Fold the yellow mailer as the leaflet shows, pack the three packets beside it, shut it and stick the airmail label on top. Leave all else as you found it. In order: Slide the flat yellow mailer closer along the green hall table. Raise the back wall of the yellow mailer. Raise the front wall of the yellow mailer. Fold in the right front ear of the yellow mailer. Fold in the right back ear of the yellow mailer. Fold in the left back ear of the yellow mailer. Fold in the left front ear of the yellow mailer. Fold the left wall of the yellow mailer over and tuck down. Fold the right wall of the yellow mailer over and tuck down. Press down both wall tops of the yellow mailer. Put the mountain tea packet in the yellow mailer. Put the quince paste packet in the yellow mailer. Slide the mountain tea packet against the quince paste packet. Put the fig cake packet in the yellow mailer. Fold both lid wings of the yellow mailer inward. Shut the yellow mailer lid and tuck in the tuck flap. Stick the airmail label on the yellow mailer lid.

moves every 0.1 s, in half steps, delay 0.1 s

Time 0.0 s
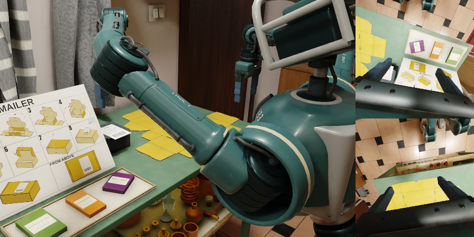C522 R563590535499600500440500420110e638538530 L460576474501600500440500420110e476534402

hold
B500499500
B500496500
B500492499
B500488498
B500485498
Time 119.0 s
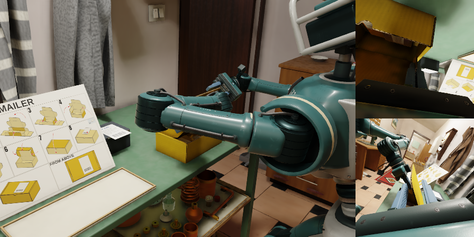C522 R533592547435500424441437551030e642604579 L502619520440564548440503420002e489568437

hold
hold
hold
hold
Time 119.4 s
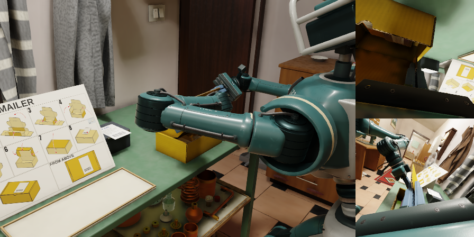C522 R533591547434500425441437551003e643604579 L502619520440564548440503420002e489568437

L500500500502500502514
hold
hold
L500500500500500500500
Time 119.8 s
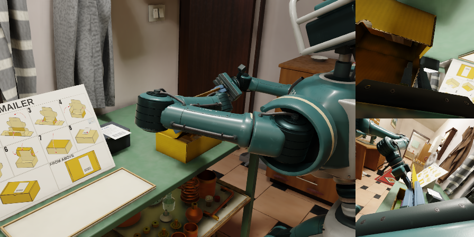C522 R533591547434500425441437551002e643604579 L502619520439563549440503420016e489568436

L503496496
L515478486500502500500e501480494
L525464476500504500503
L510468467500504500500
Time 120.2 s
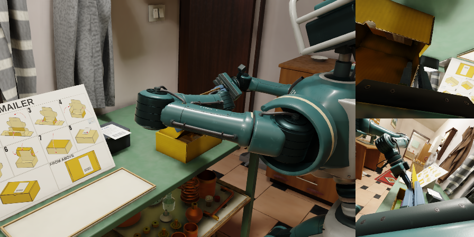C522 R533591547434500425441437551002e643604579 L504615518440563549439503421016e489567436

L485482461498502500505
L453490455494504497500
R502502502502500500500 L426494450487508494504
R511508508511500508500e507512495 L415496451475512494500e505486401
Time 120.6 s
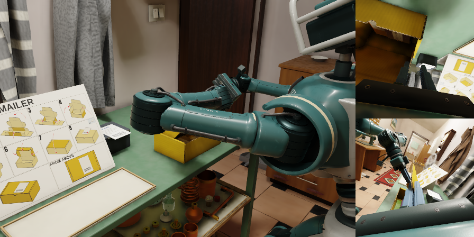C522 R532591545434498425443437552002e642605579 L501611511446565553433504426034e488564424

R524514514523498518500e512524490 L420490457465514494500
R503500509495498493500e501490504 L511506506508490501500
Re500468514 Le492522545
L513506506508488503507
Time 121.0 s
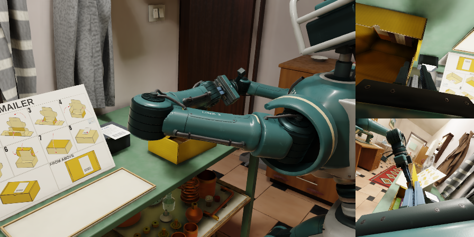C522 R530591543433496426445436553002e641608577 L501611510453568556427505432029e489562414

hold
R500500500
L500498500
L503494494
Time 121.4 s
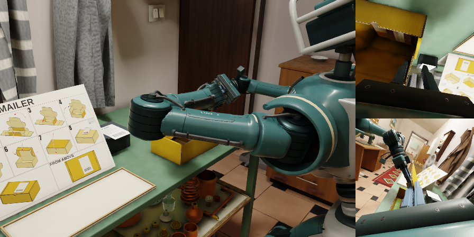C522 R531591544434498425444436552002e641605579 L500610510449567554430504429036e488564417

L506490491
L504490489500500500497
L495494483502496502500
L479500470505486507504
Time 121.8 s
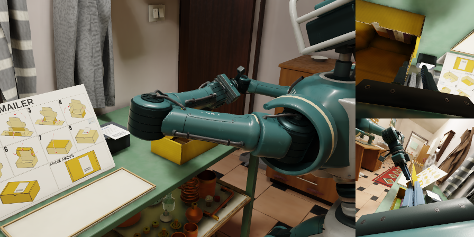C522 R531591544434498425444436552002e641605578 L500608507448567553430503428033e488563415

L458504460503484507507
L441504467490498498500
R502502498505500505500 L435500478479514492503
R507508495517500519500e502526488 L451494489477524492500
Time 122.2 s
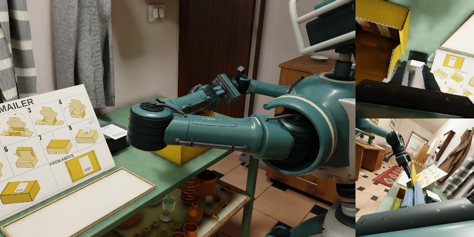C522 R531591544434498425444435552002e641605579 L490609500446568549433500426043e489565407

R512516492529502533500e507538483 L472484495476528496503
R516524491543502546500 L490468498476534500500e508472489
R516528491551502556500 L502454500475540504500
R514528490549500555500 L506448499477544504500
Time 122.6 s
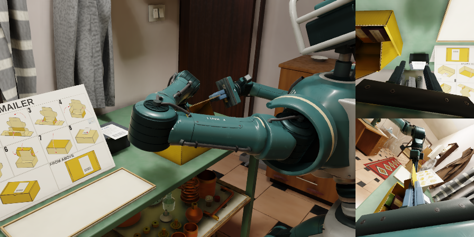C522 R533595542433500426466411531002e643611576 L485604499459578547417490445046e491561400

R510528492544498550500 L510454502477544506506
R507528495542498550500 L515470507476544508500
R504528499544500550500 L529484519476542508500
R500528500544500550500e499526482 L546488539476542508500
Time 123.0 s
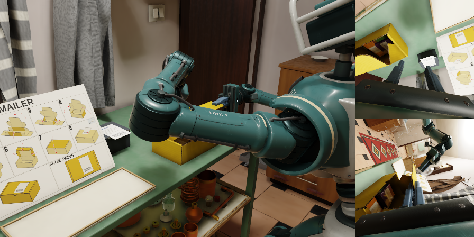C522 R535602541433500425502400498002e645618571 L488595500471585544405479478052e492556402

R500528502544500550500e497526481 L559492555476542510505
R498526502544500550500e494528479 L568494565478540510500
R495526505546500553500e492528478 L573498570478540508503
R493528507549500557500e486528477 L571504571474542508500
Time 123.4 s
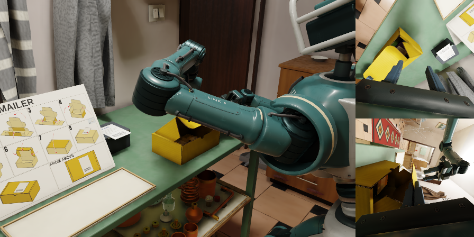C522 R535609541434500425543418462002e643626566 L503593515478591535406471518060e492548424

R490524508547500555500e485524479 L570512575470544507503
R491518506533502540500 L571522582469548505500
R495510505518502524500 L568528577471546505503e546498620
R498502502508500512500 L554526560477536504500e544500595
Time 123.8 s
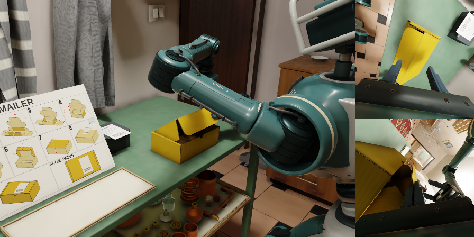C522 R533613543433500425563447444002e641630562 L519598532484597519421476556066e500546452

R500498500503500505500 L536518539485522503500
L515510519494510501500
hold
hold
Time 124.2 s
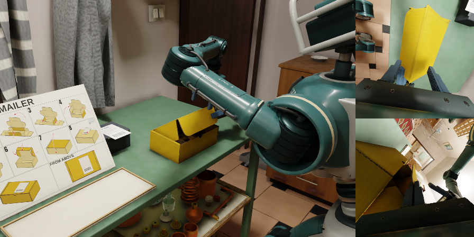C522 R533613543434500425564448443002e641630562 L524600537485598514427480566066e505547460

hold
hold
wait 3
L499522508500498500496
L497544516500498500492
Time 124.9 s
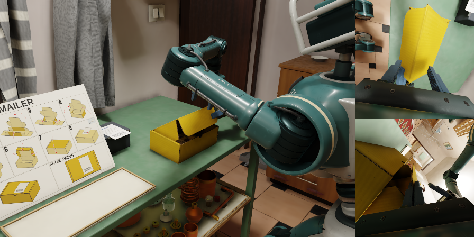C522 R533613542434500425564448443002e641630562 L523600537485598514427479565066e504547460

R498498502 L497550516
L496540511502498502496
L497526508
L497514504
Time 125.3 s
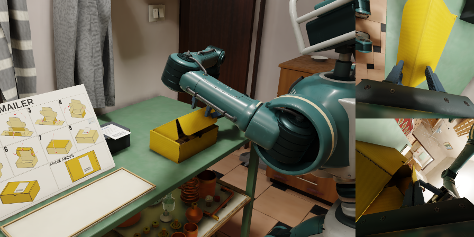C522 R533613543434500425564448443002e640630563 L523610540484598514426479564054e504552463

L498508500
R500496498502500502511
L498506500502500502500
hold
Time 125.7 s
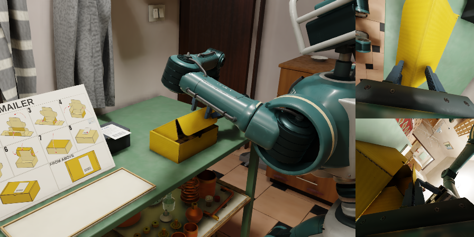C522 R533613543433500426564448443009e640630562 L523611541484598514426478564054e504552463

hold
R504502503
R515502517
R527502531
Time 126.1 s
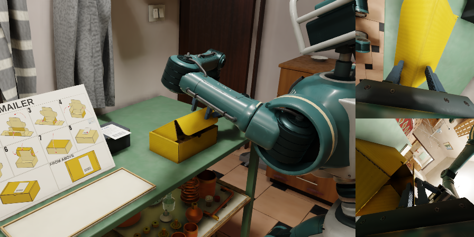C522 R533612543433500425564449443013e641630562 L523611541483597515426478564054e504553463

R539502545
R543504558498500498497
R524512571493508483500
R496522582484518465500
